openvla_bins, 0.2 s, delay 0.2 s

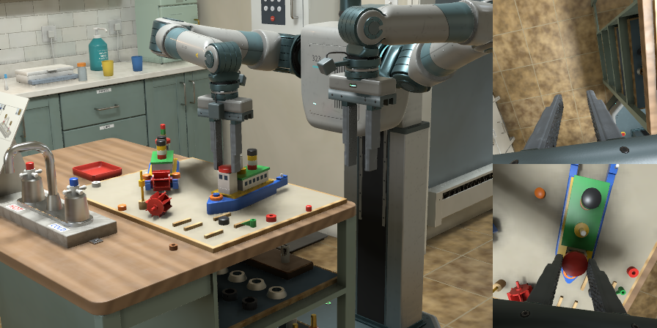R -46 4 1819, 3 96 27, 83 13 -55, 41. L 220 -4 1465, 3 96 27, -65 -19 74, 40. Base. Camera 611, -3 -96 -27

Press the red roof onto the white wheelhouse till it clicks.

128 131 129 128 128 128 61 128 128 128 128 128 128 79 128 128 128
